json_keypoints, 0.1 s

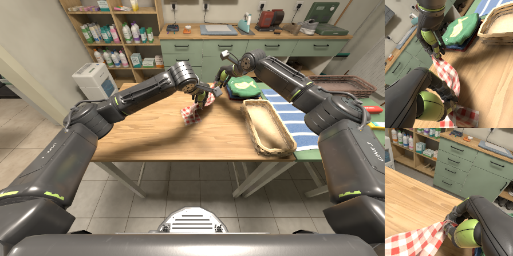R 694 -126 113, 3 38 -92, 100 7 6, 0, tips 15 53 120, 21 59 126, 4 55 125, -12 51 122, -27 52 109. L 553 -41 109, 12 0 -99, -86 50 -10, 0, tips 16 -44 124, 23 -51 126, 8 -51 126, -13 -47 121, -28 -49 109. Base. Head 0 50. Camera 101 -1 481, 64 0 -77, 0 -100 0
{"right": {"points": [690.4, -171.8, 224.2, 684.1, -127.0, 112.6, 704.0, -125.6, 113.8], "thumb": [15.1, 52.9, 119.6], "index": [20.9, 59.2, 126.0], "middle": [3.6, 55.0, 124.8], "ring": [-12.3, 50.5, 121.8], "little": [-27.5, 52.4, 109.0]}, "left": {"points": [538.7, -41.4, 228.6, 544.0, -36.3, 108.4, 561.2, -46.3, 110.4], "thumb": [15.7, -43.5, 123.6], "index": [23.2, -51.4, 125.6], "middle": [8.3, -50.8, 126.4], "ring": [-12.7, -46.7, 121.3], "little": [-27.7, -48.8, 109.2]}, "base": [0.0, 0.0, 0.000], "head": [-0.001, 0.872]}

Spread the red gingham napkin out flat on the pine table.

{"right": {"points": [684.2, -164.4, 246.1, 678.8, -121.3, 133.8, 698.7, -120.8, 134.8], "thumb": [19.1, 71.7, 108.4], "index": [19.7, 38.1, 117.0], "middle": [4.6, 47.6, 121.1], "little": [-27.4, 52.3, 109.0]}, "left": {"points": [535.3, -31.9, 251.4, 538.9, -28.9, 131.1, 555.9, -39.3, 133.0], "thumb": [19.8, -75.2, 106.2], "index": [18.8, -32.3, 116.0], "middle": [4.8, -39.4, 120.1], "ring": [-12.7, -47.3, 121.1], "little": [-27.7, -49.3, 109.4]}, "base": [-0.1, 0.2, 0.000]}
